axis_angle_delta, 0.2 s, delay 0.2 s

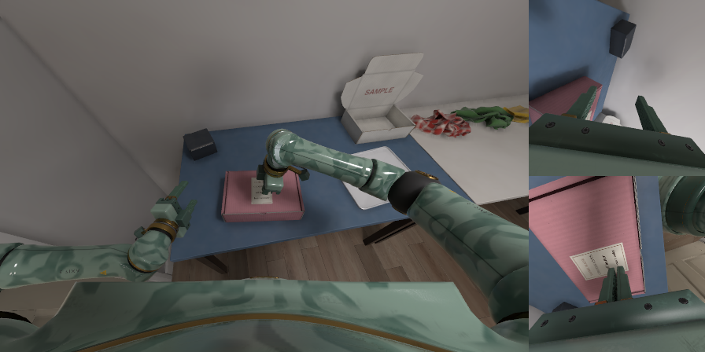R 411 -3 142, 0 21 -98, -100 -2 -1, 4. L 382 240 165, 95 -12 -30, 32 11 94, 70. Base. Head 0 55. Camera 111 1 653, 57 0 -82, 0 -100 0

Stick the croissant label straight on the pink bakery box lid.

right position: 1.4 -7.8 3.9; rotation: -0.13 0.99 -0.05 0.4; gripper: 4.7
left position: 0.0 0.0 0.0; rotation: -0.70 -0.58 0.41 0.1
base: 0.0 0.0 0.0
head: -0.1 0.0
